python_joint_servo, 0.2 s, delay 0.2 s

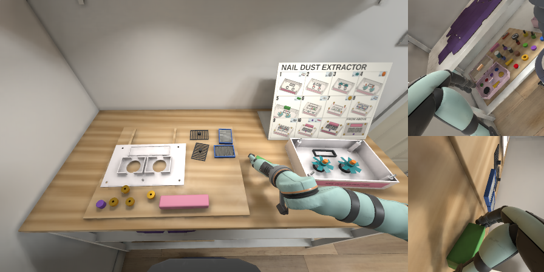R joints 35 65 -52 135 25 -79 38, 463 -218 821, 57 -43 -70, 61 79 0, 81, tips 13 -9 104, 18 88 105, 4 87 105. L joints -37 25 -17 82 39 9 -22, 70 331 469, 0 0 -100, -100 0 0, 81, tips 13 10 103, 18 -89 104, 3 -89 105. Torso joints 193. Base. Head 0 38. Camera 174 0 1309, 66 0 -75, 0 -100 0
right.servo_j([0.615, 1.132, -0.900, 2.361, 0.432, -1.372, 0.663])
right.gripper.move(0.081)
right.move_thumb(0.013, -0.009, 0.104)
right.move_index(0.018, 0.088, 0.105)
right.move_middle(0.004, 0.087, 0.105)
left.servo_j([-0.648, 0.435, -0.295, 1.431, 0.685, 0.155, -0.386])
left.gripper.move(0.081)
left.move_thumb(0.013, 0.010, 0.103)
left.move_index(0.018, -0.089, 0.104)
left.move_middle(0.003, -0.089, 0.105)
torso.move(0.193)
base.move(0.000, 0.000, 0.000)
head.move(0.000, 0.662)

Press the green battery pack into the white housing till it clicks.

right.servo_j([0.695, 1.236, -0.846, 2.309, 0.769, -1.179, 0.613])
right.move_thumb(0.013, -0.009, 0.103)
right.move_index(0.018, 0.088, 0.104)
